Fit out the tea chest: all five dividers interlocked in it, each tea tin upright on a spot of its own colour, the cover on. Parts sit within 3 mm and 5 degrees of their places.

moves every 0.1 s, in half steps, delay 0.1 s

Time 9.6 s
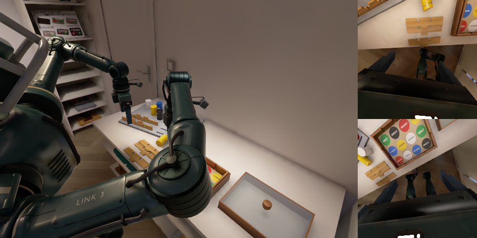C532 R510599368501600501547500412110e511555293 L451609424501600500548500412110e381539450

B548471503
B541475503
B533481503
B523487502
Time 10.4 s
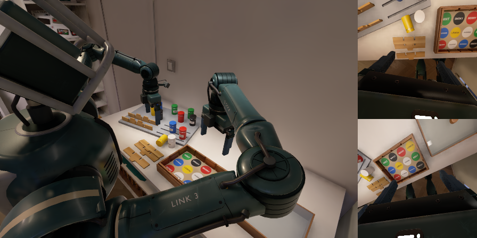C532 R534598369501600501548500412110e537555294 L474609424501600500549500413110e404539449

hold
hold
hold
hold
L500500502
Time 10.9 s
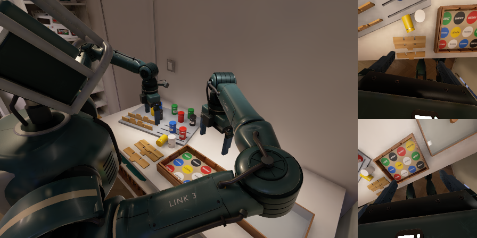C532 R535599369501600501548500412110e537555294 L474609424501600500549500413110e404539449

L493500509
L484500521502502500500
L477500530506504500500e470504500
L469500540506504500500e460506499
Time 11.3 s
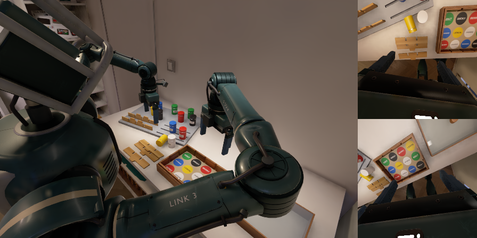C532 R535599369501600501548500412110e537555294 L471609428501600502547502412110e400541449

L460502545506506500500e448516500
L452506548504508502500e442526501
L446510546504512502500e438536501
L447516540502514502500e440544501
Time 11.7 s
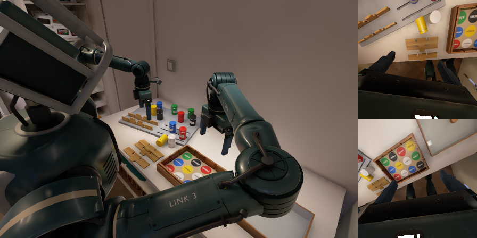C532 R535599369501600501548500412110e537555294 L460611439500600505540505409110e387547449

L447524532500518504500e446552502
L452532522498522504500e452560502
L459536511496528502500e460566501
L470540502496532502500
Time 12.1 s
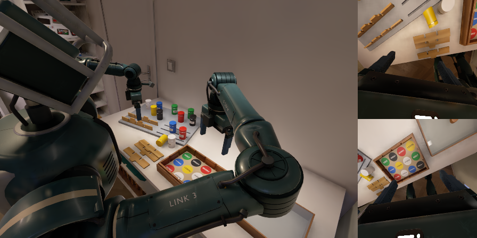C532 R535599369501600501548500412110e537555294 L451617444500600503525503403110e376561450

L483542491494536502500
L494540481494540502500e499572508
L502536476496542502500e509574511
L510532473496542500500e519570510
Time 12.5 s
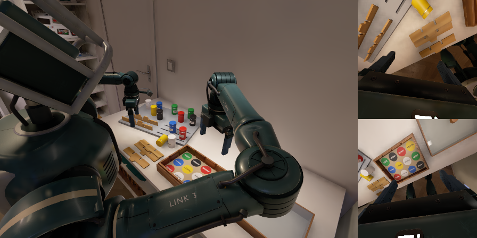C532 R535598369501600501548500412110e537555294 L449627439499600499492499400110e375577451

L516528471498542500500e523560510
L520522472500540500500e533554509
L520516474500536498500e530540506
L518512477500532498500e528532504
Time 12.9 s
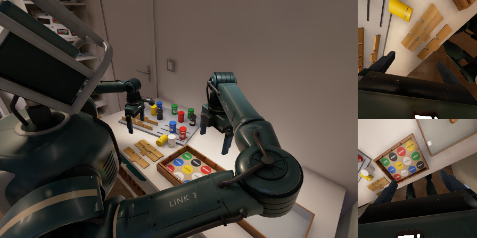C532 R535599369501600501548500412110e537555294 L453631434500600499466499406110e382589453

L516508481502526500500e526524506
L513504487502518500500
L507502493500510500500
hold
